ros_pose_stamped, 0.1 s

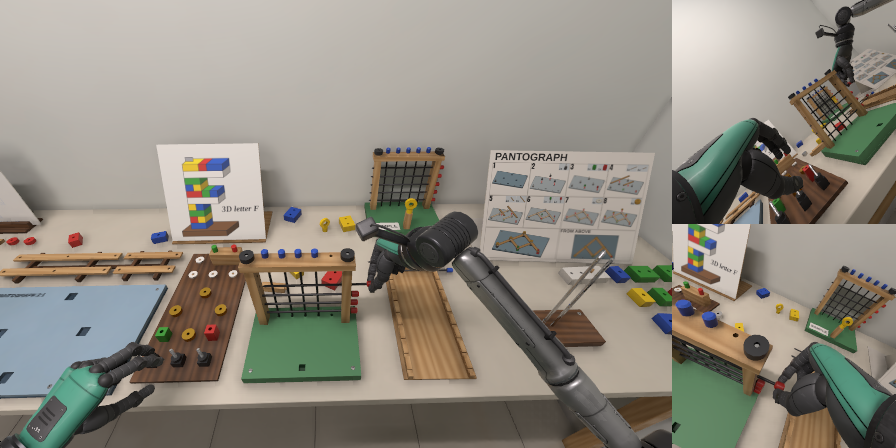R 478 -72 908, -11 29 -95, 99 2 -11, 1, tips 15 35 124, 16 58 126, 6 45 63, -10 43 56, -22 42 51. L 320 305 873, 67 -34 -66, -58 31 -75, 36, tips 19 -16 126, 21 -67 126, 4 -67 125, -9 -33 68, -20 -33 62. Base. Head 0 35. Camera 123 0 1354, 77 0 -64, 0 -100 0
right_pose: {position: {x: 0.4784, y: -0.0716, z: 0.9077}, orientation: {x: -0.696, y: -0.700, z: -0.065, w: 0.145}}
right_gripper: {position: 0.0014}
right_thumb: {thumb_x: 0.0153, thumb_y: 0.0353, thumb_z: 0.1243}
right_index: {index_x: 0.0157, index_y: 0.0583, index_z: 0.1255}
right_middle: {middle_x: 0.0065, middle_y: 0.0451, middle_z: 0.0626}
right_ring: {ring_x: -0.0099, ring_y: 0.0428, ring_z: 0.0560}
right_little: {little_x: -0.0217, little_y: 0.0416, little_z: 0.0506}
left_pose: {position: {x: 0.3195, y: 0.3052, z: 0.8735}, orientation: {x: -0.471, y: 0.779, z: -0.351, w: 0.218}}
left_gripper: {position: 0.0358}
left_thumb: {thumb_x: 0.0193, thumb_y: -0.0165, thumb_z: 0.1263}
left_index: {index_x: 0.0212, index_y: -0.0673, index_z: 0.1259}
left_middle: {middle_x: 0.0035, middle_y: -0.0672, middle_z: 0.1250}
left_ring: {ring_x: -0.0094, ring_y: -0.0330, ring_z: 0.0676}
left_little: {little_x: -0.0198, little_y: -0.0332, little_z: 0.0619}
base: {forward: 0.0000, left: 0.0000, turn_left: 0.000}
head: {pan: 0.002, tilt: 0.616}

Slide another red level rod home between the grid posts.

right_pose: {position: {x: 0.4779, y: -0.0665, z: 0.9078}, orientation: {x: -0.697, y: -0.700, z: -0.064, w: 0.145}}
right_gripper: {position: 0.0000}
right_thumb: {thumb_x: 0.0162, thumb_y: 0.0453, thumb_z: 0.1204}
right_index: {index_x: 0.0178, index_y: 0.0474, index_z: 0.1213}
right_middle: {middle_x: 0.0064, middle_y: 0.0452, middle_z: 0.0630}
right_ring: {ring_x: -0.0100, ring_y: 0.0430, ring_z: 0.0559}
right_little: {little_x: -0.0213, little_y: 0.0417, little_z: 0.0505}
left_thumb: {thumb_x: 0.0194, thumb_y: -0.0163, thumb_z: 0.1263}
left_index: {index_x: 0.0212, index_y: -0.0671, index_z: 0.1258}
left_ring: {ring_x: -0.0098, ring_y: -0.0326, ring_z: 0.0668}
left_little: {little_x: -0.0188, little_y: -0.0335, little_z: 0.0621}
base: {forward: 0.0001, left: 0.0000, turn_left: 0.000}
